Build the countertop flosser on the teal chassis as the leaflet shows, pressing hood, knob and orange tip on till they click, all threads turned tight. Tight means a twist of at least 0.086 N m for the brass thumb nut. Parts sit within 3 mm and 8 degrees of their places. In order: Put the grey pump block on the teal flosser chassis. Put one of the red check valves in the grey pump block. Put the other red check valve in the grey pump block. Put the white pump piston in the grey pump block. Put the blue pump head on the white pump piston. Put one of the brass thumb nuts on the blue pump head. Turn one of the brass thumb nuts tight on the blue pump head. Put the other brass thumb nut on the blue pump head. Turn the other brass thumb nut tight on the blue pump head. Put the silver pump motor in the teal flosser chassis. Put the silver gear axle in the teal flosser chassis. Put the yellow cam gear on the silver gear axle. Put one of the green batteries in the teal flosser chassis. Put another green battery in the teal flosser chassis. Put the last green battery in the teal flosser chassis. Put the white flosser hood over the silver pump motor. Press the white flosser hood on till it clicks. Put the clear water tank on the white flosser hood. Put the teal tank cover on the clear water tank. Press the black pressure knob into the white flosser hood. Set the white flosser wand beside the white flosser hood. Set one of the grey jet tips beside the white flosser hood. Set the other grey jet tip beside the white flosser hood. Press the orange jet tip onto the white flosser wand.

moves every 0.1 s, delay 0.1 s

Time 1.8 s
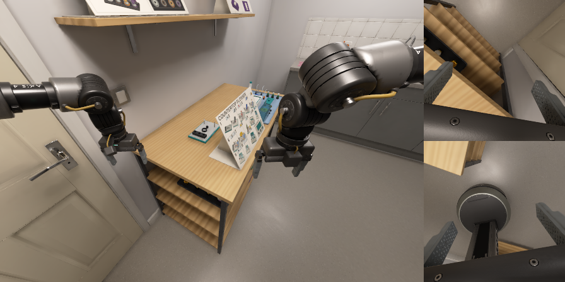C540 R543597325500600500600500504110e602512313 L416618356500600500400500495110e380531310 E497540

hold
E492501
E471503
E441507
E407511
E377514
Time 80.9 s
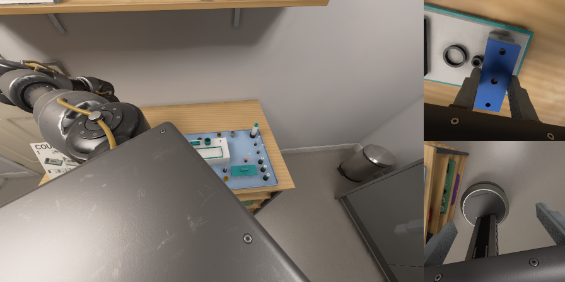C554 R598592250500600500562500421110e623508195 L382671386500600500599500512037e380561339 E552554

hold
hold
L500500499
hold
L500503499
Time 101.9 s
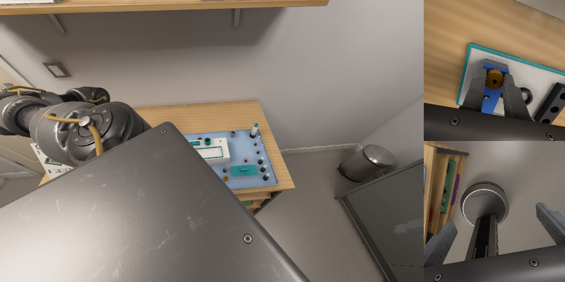C554 R598592250500600500562500421110e623508195 L383674376500600500400500491024e374571326 E552554

L500500500500563500500
L500500500500562500500
L500500500500563501500
L500500500500562501500e506483514
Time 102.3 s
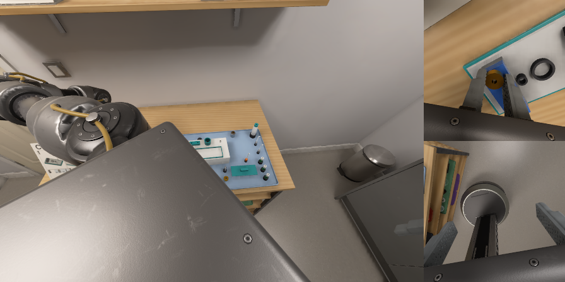C554 R598592250500600500562500421110e623508195 L383674376501600500426500567024e375563331 E552554

L500500500500563501500
L500500500500563500500
L500500500500562500500e508485515
L500500500500562500500
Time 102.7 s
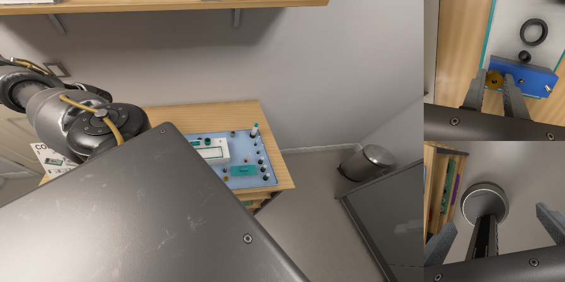C554 R598592250500600500562500421110e623508195 L383674376500600500498500600024e378556336 E552554

L500500500500563500500e507488512
L500500500500563500500
L500500500500562500500
L500500500500563500500e508491511
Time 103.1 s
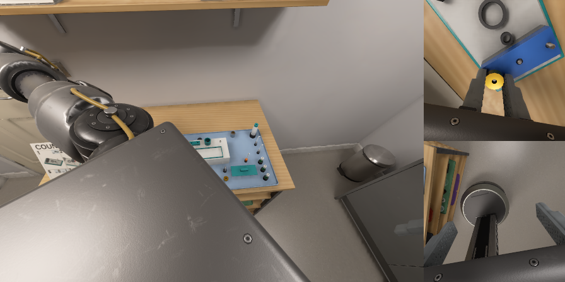C554 R598592250500600500562500421110e623508195 L383674376500600500571500570024e381552341 E552554

L500500500500563500500
L500500500500562500500
L500500500501563500500
L500500500501563500500
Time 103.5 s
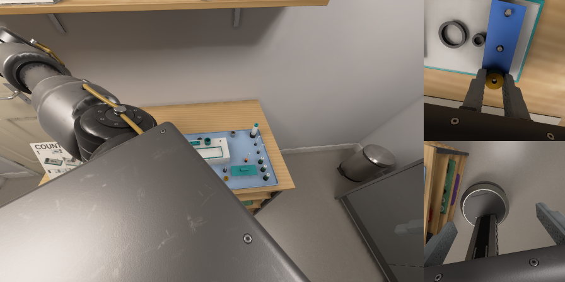C554 R598592250500600500562500421110e623508195 L383674376500600500600500497024e384549346 E552554

L500500500500563500500e507495508
L500500500500563500500
L500500500500563500500
L500500500500562500500
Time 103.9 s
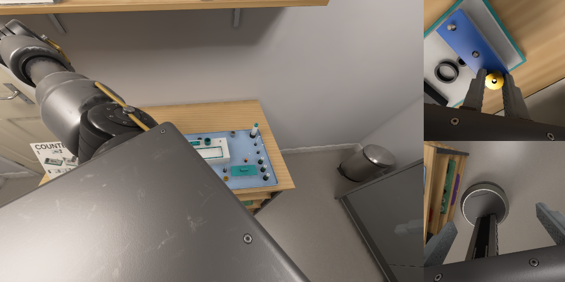C554 R598592250500600500562500421110e623508195 L383674376500600500565500424024e387547350 E552554

L500500500500562500500e506499507
L500500500500551500500
L500500500500529500500
L500500500500510500500
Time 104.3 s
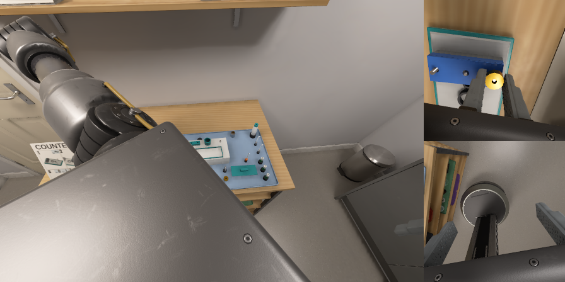C554 R598592250500600500562500421110e623508195 L383674376500600500494500400024e390546352 E552554

hold
hold
L500500500500500500510
L500500500500500500509
hold
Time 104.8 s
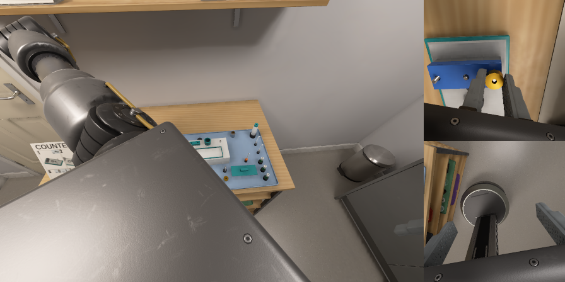C554 R598592250500600500562500421110e623508195 L383674376500600500485500401024e390546353 E552554

hold
L500500500500496500500
L500500500500477500500
L500500500500456500500
